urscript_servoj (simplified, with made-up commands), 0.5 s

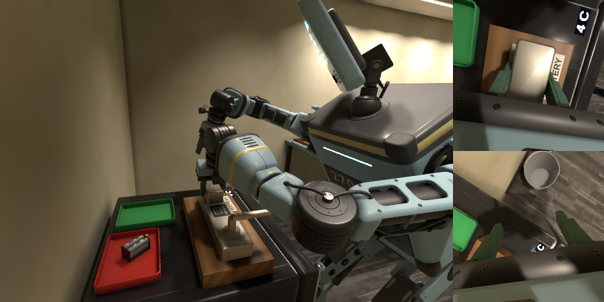R joints 150 68 -103 116 -96 96 89, 501 -392 171, 26 -23 -94, -69 -72 -1, 86. L joints 112 -5 -70 73 -103 85 -14, 520 -163 91, 2 -37 -93, -100 -3 -1, 49. Torso joints 310. Base. Camera 659 459 413, -27 -92 -28, -96 27 4
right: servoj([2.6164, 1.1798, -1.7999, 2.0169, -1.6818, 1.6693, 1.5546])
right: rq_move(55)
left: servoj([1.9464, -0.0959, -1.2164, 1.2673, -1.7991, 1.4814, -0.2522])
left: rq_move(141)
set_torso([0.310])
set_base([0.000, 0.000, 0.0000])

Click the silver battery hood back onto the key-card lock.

right: servoj([2.6148, 1.1782, -1.8007, 2.0129, -1.6822, 1.6674, 1.5526])
left: servoj([1.9036, -0.0899, -1.2463, 1.2636, -1.8257, 1.4404, -0.2662])
left: rq_move(163)
